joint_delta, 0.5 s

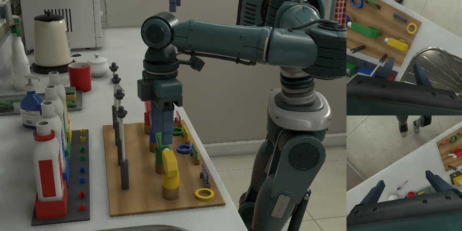R joints 121 50 -95 115 -64 98 -114, 371 -190 317, 0 0 -100, 0 100 0, 110. L joints 96 102 -92 112 -90 94 -142, 306 506 175, 0 1 -100, -47 88 1, 52. Torso joints 492. Base. Camera 166 1354 569, 13 -91 -38, -99 -14 0

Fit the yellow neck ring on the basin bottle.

R500500501499500501500500 L424626366642405321432500 T499
